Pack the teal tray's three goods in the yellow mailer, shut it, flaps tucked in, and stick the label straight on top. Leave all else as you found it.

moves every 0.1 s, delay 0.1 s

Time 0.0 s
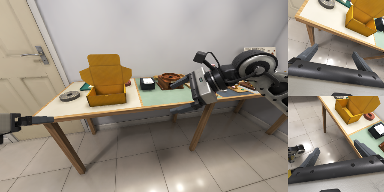C530 R525547328434564538518465592110e614553278 L402564312501565576597480516110e373560212

hold
R500497500 L500497500
R500490500e500491500 L500490500e500490500
R500482500e500481500 L500482500e500482500
R500477500e500478501 L500477500e500477500
R500476500e499478502 L500477500e499477501
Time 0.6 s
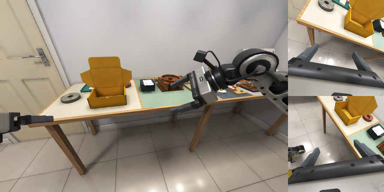C530 R525547328434564538518464592110e613554278 L402563312501565576597480516110e373560213

R500478500e499479501 L500478500e499478500
R500484500e501481498 L500484500e501483499
R500492500e502488497 L500492500e502491498
Le501499498
hold
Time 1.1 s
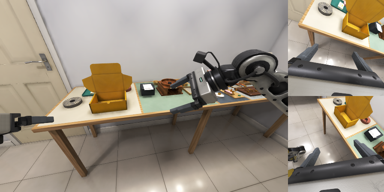C530 R525548328434564538518465592110e614553278 L402564312501566575597480516110e373560212

hold
hold
hold
L500499501
L498496503502498499500
L496493506505496499500
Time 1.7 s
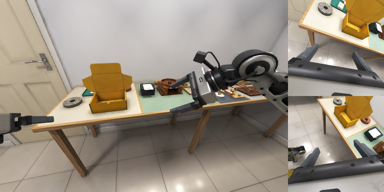C530 R525547328434564538518465592110e614553278 L402563312501565576597480516110e373559212

L494489508508495498500e501500499
L494484511510493497500e498497497
L492479513513492496500e499497499
L491473515516492495500e499498498
L491468514519492494500e500498499
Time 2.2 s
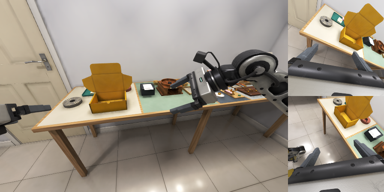C530 R525547328434564538518465592110e614553278 L399555318495550586593470523110e373559212

L493463514521492494500e499498500
L496458512524494493500e500499500
L499454510526497492500e499497497
L504451506526501492500e499497498
L510450502526505493500e499497498
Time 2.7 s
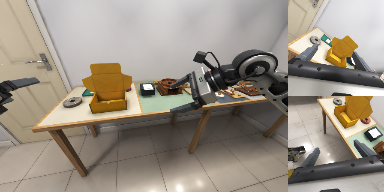C530 R525547328434564538518464592110e614553278 L397533324490511599585449514110e372557212

L516449498526509494500e499497499
L524452493525513495500e499497499
L531457489523517497500e499497498
L539465485519521499500e499496499
L543475482514524502500e500496500
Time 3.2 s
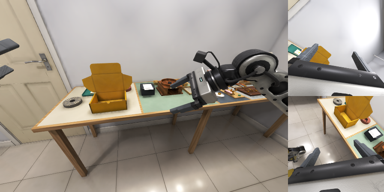C530 R525547328434564538518465592110e614553278 L409507321512467594577444470110e372555211

L546486481509525506500e499496499
L546498481504524509500e499496499
L544510483498523512500
L539522485492520515500e499496499
L532532488488517517500e499495500
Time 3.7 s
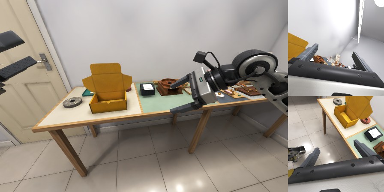C530 R525547328434564538518465592110e614553278 L433505311555465576563458435110e371552211

L523540492485512518500e499495500
L512545496482507519500e499495501
L502548500480502519500e499495502
L492548503480497518500e499494501
L483545504480492517500e499494500
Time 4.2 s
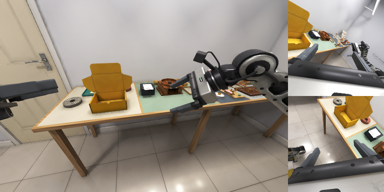C530 R525547328434564538518465592110e614553278 L441528309570511570568459439110e370550211

L475541505481488516500e499494500
L468536506482485515500e498494499
L464531505484482513500e499495500
L463525504487481511500e499496499
L464519503490481510500e499496500
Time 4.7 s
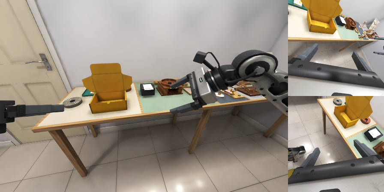C530 R525547328434564538518464592110e614553278 L425549311542551575590465473110e370548211

L465514502492482508500
L467509501494483507500
L471506500495485506500
L477504499496487505500
L482503499498490503500
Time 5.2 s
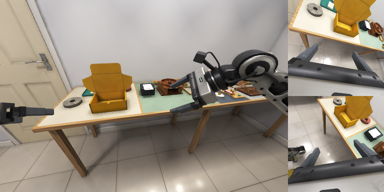C530 R525547328434564538518465592110e614553278 L407554312511564576597477506110e370546211

L487501500499493502500
L492501500499496501500
hold
hold
hold
B501500503
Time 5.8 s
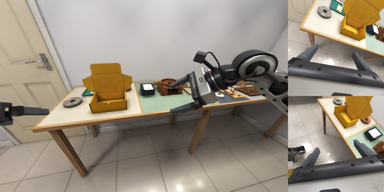C530 R525547328434564538518464592110e614553278 L402555312502566575597479516110e370545211

B505500512
L500500500 B511500525
R499501501 L499500500 B517501539
B522501551
L499501500500499500500 B526501560
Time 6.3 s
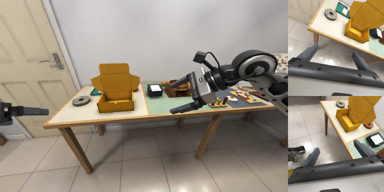C530 R525547328434564538518464592110e615553274 L402555312502566575597479516110e370545212

R499500500 B528502567
L500500499 B530502572
L499500499 B532502575
B532502575
R500500501 B530502572
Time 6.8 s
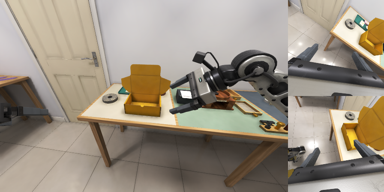C530 R525547328434564538518465592110e615553273 L402555311501566575596479516110e370546213

B528502566
B525502559
B521501550
B516501539
R501500499 L501500500 B511500526
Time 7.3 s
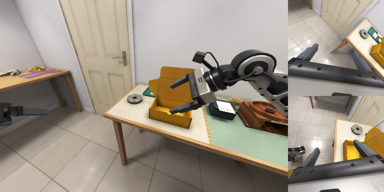C530 R525547328434565538518465592110e614553276 L402555311501566575596479516110e370546212

R501500499 B505500512
R502499499 L501500501 B504500498
L501499500 B511500484
B521499471
R500502502 L501501502500501500500 B531499459
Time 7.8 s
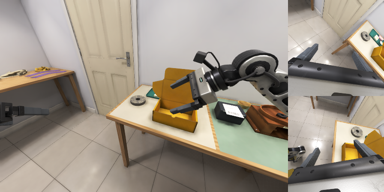C530 R525547328434564538518464592110e613553278 L402555312501565576596479516110e370545209

R501501501 B540498448
B547498439
R501501501 L501501502 B552497432
B555496427
B556496425
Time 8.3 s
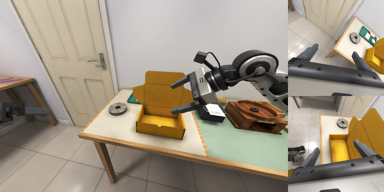C530 R526547328434564538518464592110e613553278 L403555312502566576597479515110e370545205

B556496425
L500499500 B553496429
B549497435
B543498442
B535498452
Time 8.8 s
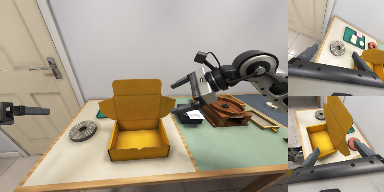C530 R526547328434564538518465592110e613553277 L403555312502566575597479515110e370544206

B527499464
R500499499 L500499498 B517499477
B507500490
R499499499 L499499498
hold
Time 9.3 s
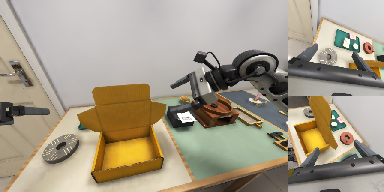C530 R525547328434564538518465592110e614553277 L403555312502566575597479515110e370545211

hold
hold
hold
hold
Le500506501
Le501512505
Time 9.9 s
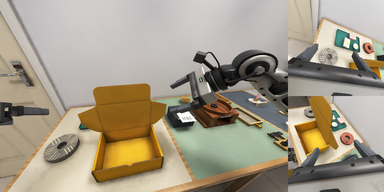C530 R525547328434564538518465592110e614553278 L402555312502565576597479515110e370545211

Le502516507
Le503519509
Le504522511
Le506525514
Le508527516
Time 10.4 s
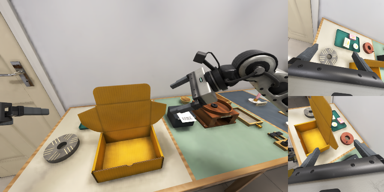C530 R525547328434564538518464592110e614553278 L402555312502565576597479515110e371554215

Le509527517
hold
Le503506505
hold
hold
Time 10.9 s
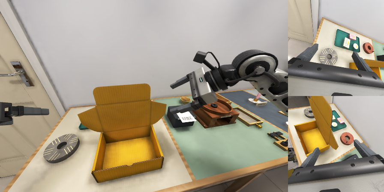C530 R525547328434564538518465592110e614553278 L402555312502565576597479515110e374565221

hold
L507498511499500501491
L514497523497500501481e493479527
L518499531496499501500e502493546
L522501535497499501500e513507557
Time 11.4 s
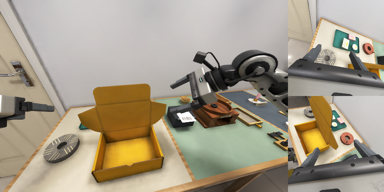C530 R525547328434564538518464592110e614553278 L406554318501568574597481516091e373560227

L525507538496500502500
L527517540493500503500
L528524541492500503500
L528526541493499503500
L528526541494499503500
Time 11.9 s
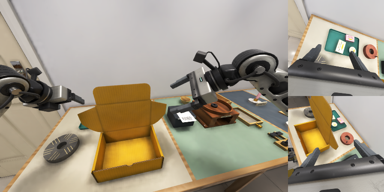C530 R525547328434564538518464592110e614553278 L420562339497576565597487519091e384563257

L528527541494500503500
L525525538495500502500
L522522533496499501500
L517518526497499501500
L512513518498500501500
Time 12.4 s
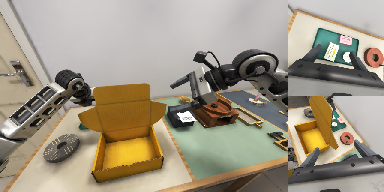C530 R525547328434564538518464592110e614553278 L434575359492582557598494521091e401564275

L506507511
L502503505499500500500
hold
hold
L500500499
hold
